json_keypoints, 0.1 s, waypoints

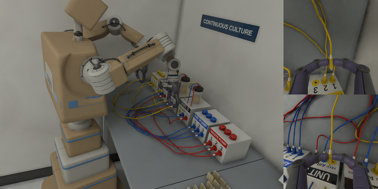R 460 -219 74, -5 -27 -96, 17 95 -28, 5, tips 0 -12 129, 0 10 130. L 461 158 81, 0 28 -96, 0 96 28, 7, tips 0 13 129, 0 -10 130. Base. Camera -212 -938 635, 48 75 -46, 86 -51 7
{"right": {"points": [465.5, -185.9, 189.8, 457.5, -230.5, 77.9, 461.8, -206.6, 70.9], "thumb": [0.0, -12.2, 128.7], "index": [0.0, 9.6, 129.8]}, "left": {"points": [460.4, 125.2, 196.3, 460.5, 171.0, 84.6, 460.5, 145.5, 77.3], "thumb": [0.0, 12.8, 128.9], "index": [0.0, -10.5, 129.9]}, "base": [0.0, 0.0, 0.000]}

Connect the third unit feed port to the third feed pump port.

{"right": {"points": [467.3, -186.1, 182.3, 459.7, -228.2, 69.8, 463.1, -209.3, 64.2], "thumb": [0.0, 8.6, 112.8], "index": [0.0, -22.0, 99.7]}, "left": {"points": [459.3, 125.2, 197.0, 459.9, 168.0, 84.4, 460.0, 148.7, 78.9], "thumb": [0.0, 2.9, 122.9], "index": [0.0, 6.6, 118.9]}, "base": [0.4, 0.2, 0.000]}
